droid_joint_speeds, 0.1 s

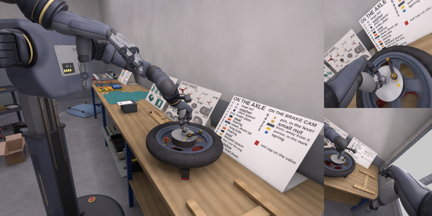R joints 86 79 -62 126 91 -59 15, 469 -241 459, 21 15 -97, 79 55 26, 96, tips 15 -11 124, 21 103 125, 4 105 126, -13 105 122, -28 103 103. L joints 62 30 -78 95 33 -107 116, 559 189 166, 0 -1 -100, -53 -85 0, 4, tips 15 -34 124, 15 -62 125, 7 -45 62, -10 -43 56, -22 -42 51. Torso joints 807. Base. Camera 694 -568 523, -29 89 -34, 95 32 2

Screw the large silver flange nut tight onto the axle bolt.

[0.00, 0.00, 0.00, 0.01, 0.00, 0.00, 0.01, 0.00, 0.000, 0.000, 0.000, 0.000, 0.000, 0.000, 0.000, 0.000, 0.000, 0.000, 0.000, 0.000, 0.000, 0.000, 0.000, 0.05, 0.33, -0.23, 0.44, -0.21, 0.57, -0.67, 1.00, 0.000, -0.013, -0.004, 0.005, 0.019, -0.004, 0.000, 0.000, 0.000, 0.000, 0.000, 0.000, 0.000, 0.000, 0.000, 0.000, 0.000, 0.000, 0.00]
